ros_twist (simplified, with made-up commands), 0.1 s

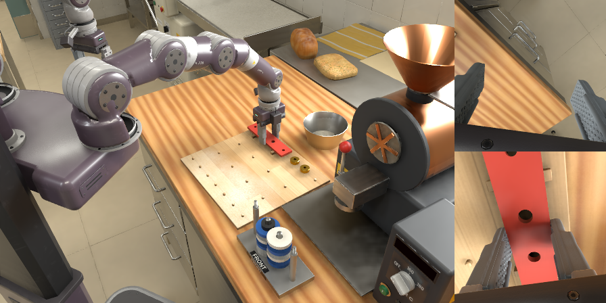R 567 -347 34, -1 0 -100, 84 -54 -1, 43. L 336 100 315, 0 0 -100, 0 100 0, 94. Base. Camera -425 -744 847, 68 38 -63, 44 -89 -7

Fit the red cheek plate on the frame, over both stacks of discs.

right_twist: {linear: {x: -0.067, y: -0.034, z: 0.132}, angular: {x: 0.00, y: 0.00, z: 0.00}}
right_gripper: {position: 0.033}
left_twist: {linear: {x: 0.000, y: 0.000, z: 0.000}, angular: {x: 0.00, y: 0.00, z: 0.00}}
left_gripper: {position: 0.094}
cmd_vel: {linear: {x: 0.000, y: 0.000}, angular: {z: 0.00}}
